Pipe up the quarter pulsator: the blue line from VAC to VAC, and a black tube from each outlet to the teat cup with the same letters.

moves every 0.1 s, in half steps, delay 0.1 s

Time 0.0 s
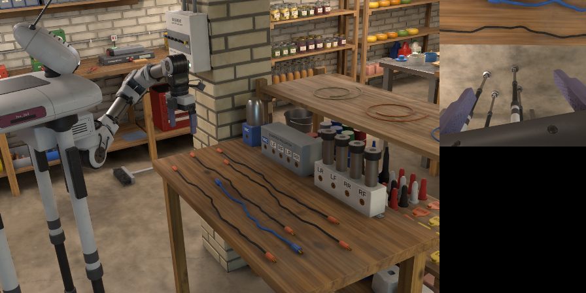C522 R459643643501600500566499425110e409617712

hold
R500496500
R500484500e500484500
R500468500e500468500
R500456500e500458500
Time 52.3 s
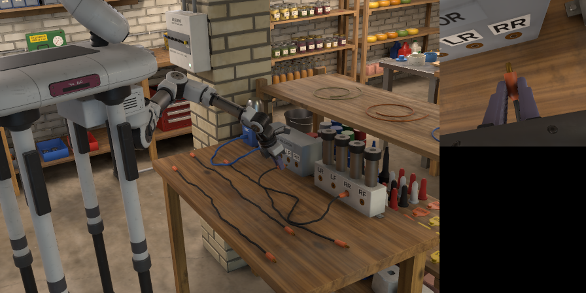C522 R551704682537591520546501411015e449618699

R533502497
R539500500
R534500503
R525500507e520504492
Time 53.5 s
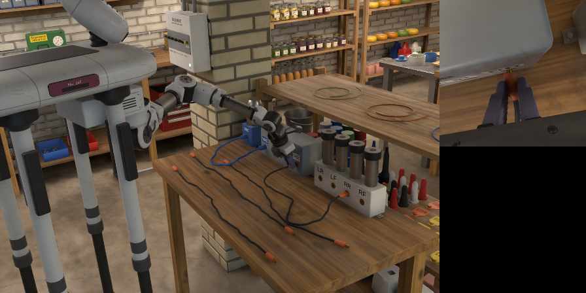C522 R562704684537591520545501411015e458621696

R528504514
hold
hold
hold
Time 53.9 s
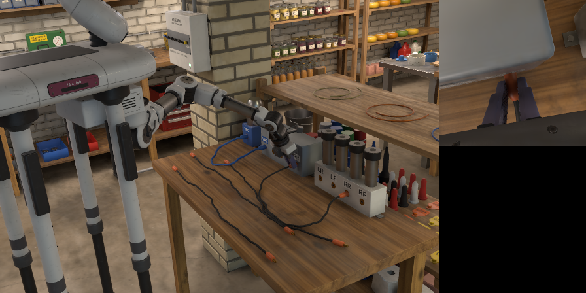C522 R563704684537591520546501411015e459622696

hold
R509502506501502496500
R500500500498502498500
R498500500498500500500
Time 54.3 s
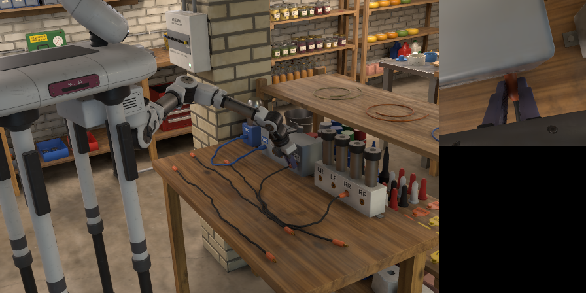C522 R563705684537591520546501411015e459622696

R500500500500500500518
hold
hold
hold
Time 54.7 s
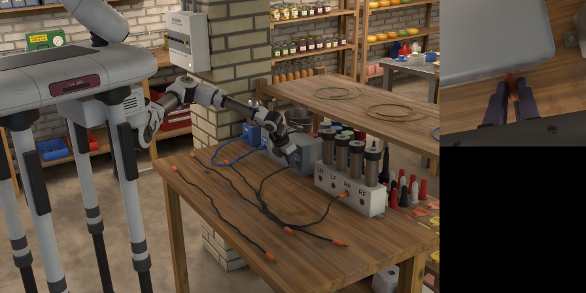C522 R563705684537591520546501411022e459622696

hold
hold
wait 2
R495488497e496484499
R487474493500502500500
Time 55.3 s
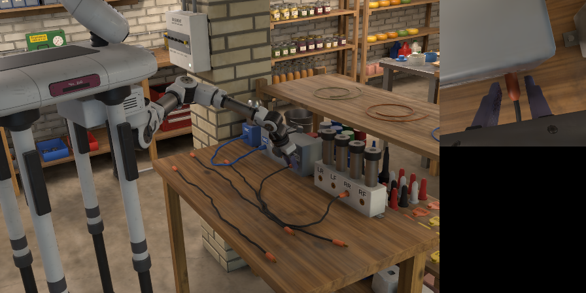C522 R563705684537591520546501411033e458622696

R473456484500508500500
R458444475498516500500
R443446461498530502500e438458514
R439456442498542502500e438462512
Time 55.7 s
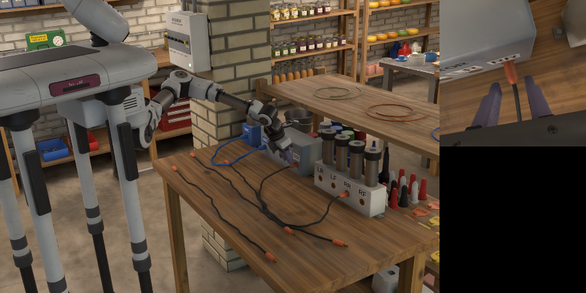C522 R558696681539590518540500408033e452616698

R460474418500544502500e466478505
R486490399500540502500e507492495
R514502384500536500500e544504487
R530506378500530500500e565512481
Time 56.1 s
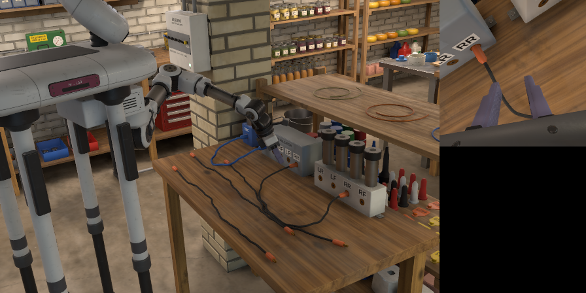C522 R549689664542591505511501401033e446610699

R534510374498528502500e578510471
R534510374498528502500e581510464
R534508376500528500500e580512460
R533508374500528500500e581520456
